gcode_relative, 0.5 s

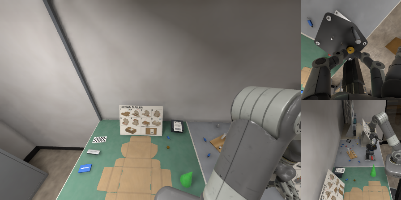R 345 -321 249, -12 2 -99, -67 -74 7, 15, tips 0 -21 176, 30 124 157, 0 18 178, -30 124 157. Base. Camera 22 180 903, 75 22 -62, 28 -96 0

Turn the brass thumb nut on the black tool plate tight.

G91 G1 X0.8 Y-0.4 Z-15.1 A1.7 B1.4 C12.7 S0.0
M100 (thumb) 0.0 5.6 -2.0
M100 (index) 0.0 -4.1 3.6
M100 (middle) 0.0 -9.3 -2.8
M100 (ring) 0.0 -4.2 4.3
